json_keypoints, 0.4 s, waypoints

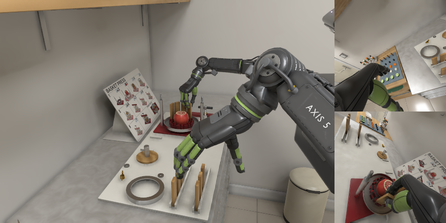R 464 -563 133, 0 4 -100, 76 65 2, 6, tips 15 36 124, 24 56 126, 6 57 125, -10 43 56, -22 42 51. L 405 247 318, 0 -1 -100, -100 -1 0, 96, tips 15 12 123, 21 -106 124, 4 -106 125, -13 -107 122, -28 -104 102. Base. Camera 436 693 626, 10 -92 -39, -99 -10 -4
{"right": {"points": [463.8, -567.0, 252.8, 454.2, -571.1, 132.6, 473.7, -554.4, 133.2], "thumb": [15.3, 36.0, 124.3], "index": [23.5, 56.2, 126.0], "middle": [6.4, 57.1, 124.7], "ring": [-9.9, 42.7, 56.1], "little": [-22.0, 42.1, 50.8]}, "left": {"points": [405.0, 247.5, 438.0, 346.6, 246.1, 318.2, 462.6, 247.1, 317.8], "thumb": [15.1, 12.0, 123.1], "index": [21.1, -105.6, 124.2], "middle": [4.0, -106.2, 125.3], "ring": [-12.5, -106.9, 121.5], "little": [-28.1, -104.4, 102.2]}, "base": [0.0, 0.0, 0.000]}

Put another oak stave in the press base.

{"right": {"points": [463.9, -567.2, 251.1, 449.9, -574.9, 130.8, 477.7, -551.1, 131.6], "thumb": [15.2, 31.1, 124.5], "index": [23.6, 62.6, 126.2], "middle": [6.6, 62.0, 124.9], "ring": [-10.0, 42.9, 56.1], "little": [-21.7, 42.1, 50.7]}, "left": {"points": [405.2, 247.1, 438.0, 346.7, 245.8, 318.3, 462.7, 246.8, 317.8]}}
